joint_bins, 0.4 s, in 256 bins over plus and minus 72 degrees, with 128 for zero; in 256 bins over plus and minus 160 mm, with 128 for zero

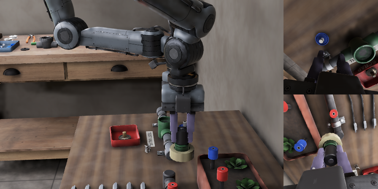R joints 71 45 -101 95 -66 -15 -125, 444 -254 149, 0 0 -100, -99 11 0, 27. L joints 11 -4 -19 80 2 -92 -28, 476 96 85, 0 0 -100, -72 -70 0, 32. Torso joints 648. Base. Camera 323 -1072 555, 3 94 -34, 100 -4 -2

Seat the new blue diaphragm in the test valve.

128 128 128 128 128 128 128 46 137 126 133 109 126 139 126 86 128 128 128 128
